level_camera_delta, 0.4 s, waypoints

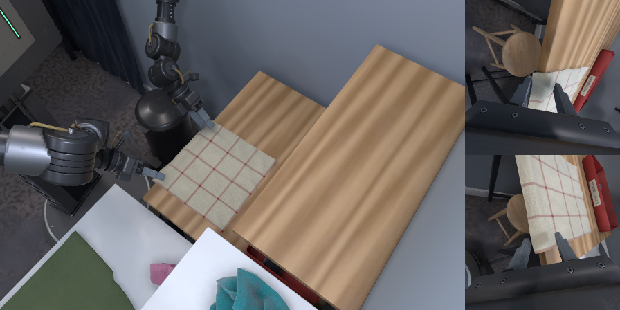R -255 1032 480, 76 64 -4, 56 -70 -44, 49. L -114 1035 660, 55 72 -43, 57 -70 -44, 46. Base. Camera 1842, -2 88 47, 100 3 0

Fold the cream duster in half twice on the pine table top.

R498492502500500500495 L498493502500500500496 B500500500
